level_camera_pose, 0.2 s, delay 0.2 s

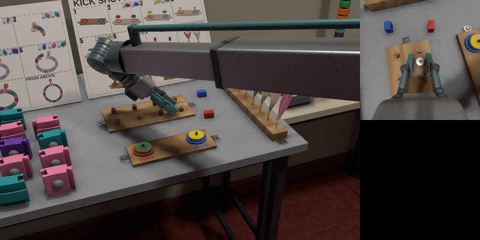R -40 557 964, 70 71 11, 15 0 -99, 27. Base. Camera 585, -1 53 85, 100 3 0
R490639491570571511515500401027 B500500500

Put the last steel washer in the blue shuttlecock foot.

R490640491570571511515501401017
